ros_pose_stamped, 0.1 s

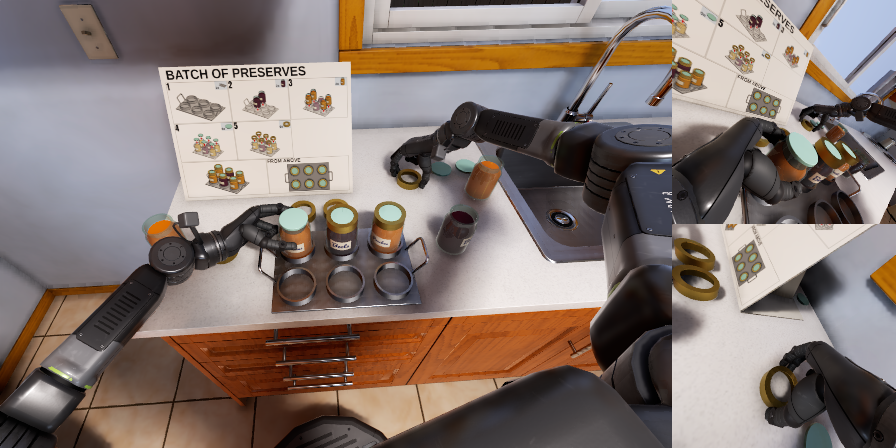R 585 -423 16, 0 0 -100, 87 50 0, 63, tips 15 7 125, 24 86 126, 7 84 126, -10 40 66, -22 39 60. L 471 -82 70, -35 -89 -28, -93 36 0, 59, tips 15 -10 125, 24 -84 126, 6 -85 125, -10 -43 56, -22 -42 51. Base. Head -20 50. Camera 66 -29 566, 60 -22 -77, -34 -94 0
right_pose: {position: {x: 0.5851, y: -0.4229, z: 0.0160}, orientation: {x: -0.501, y: -0.865, z: 0.000, w: 0.001}}
right_gripper: {position: 0.0626}
right_thumb: {thumb_x: 0.0152, thumb_y: 0.0074, thumb_z: 0.1248}
right_index: {index_x: 0.0238, index_y: 0.0862, index_z: 0.1260}
right_middle: {middle_x: 0.0066, middle_y: 0.0838, middle_z: 0.1255}
right_ring: {ring_x: -0.0103, ring_y: 0.0400, ring_z: 0.0662}
right_little: {little_x: -0.0216, little_y: 0.0386, little_z: 0.0597}
left_pose: {position: {x: 0.4712, y: -0.0821, z: 0.0700}, orientation: {x: 0.453, y: -0.659, z: 0.337, w: 0.496}}
left_gripper: {position: 0.0591}
left_thumb: {thumb_x: 0.0151, thumb_y: -0.0104, thumb_z: 0.1247}
left_index: {index_x: 0.0241, index_y: -0.0845, index_z: 0.1256}
left_middle: {middle_x: 0.0064, middle_y: -0.0845, middle_z: 0.1254}
left_ring: {ring_x: -0.0100, ring_y: -0.0429, ring_z: 0.0562}
left_little: {little_x: -0.0218, little_y: -0.0417, little_z: 0.0509}
base: {forward: 0.0000, left: 0.0000, turn_left: 0.000}
head: {pan: -0.351, tilt: 0.868}

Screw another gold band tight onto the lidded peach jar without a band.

right_pose: {position: {x: 0.5853, y: -0.4226, z: 0.0163}, orientation: {x: -0.501, y: -0.865, z: 0.000, w: 0.001}}
right_gripper: {position: 0.0423}
right_thumb: {thumb_x: 0.0152, thumb_y: 0.0107, thumb_z: 0.1248}
right_index: {index_x: 0.0238, index_y: 0.0767, index_z: 0.1260}
right_middle: {middle_x: 0.0061, middle_y: 0.0786, middle_z: 0.1256}
right_little: {little_x: -0.0214, little_y: 0.0386, little_z: 0.0598}
left_pose: {position: {x: 0.4712, y: -0.0816, z: 0.0697}, orientation: {x: 0.453, y: -0.659, z: 0.338, w: 0.496}}
left_gripper: {position: 0.0447}
left_thumb: {thumb_x: 0.0167, thumb_y: -0.0462, thumb_z: 0.1167}
left_index: {index_x: 0.0218, index_y: -0.0661, index_z: 0.1236}
left_middle: {middle_x: 0.0060, middle_y: -0.0661, middle_z: 0.1214}
left_ring: {ring_x: -0.0101, ring_y: -0.0432, ring_z: 0.0561}
left_little: {little_x: -0.0214, little_y: -0.0417, little_z: 0.0508}
base: {forward: 0.0000, left: 0.0001, turn_left: 0.000}
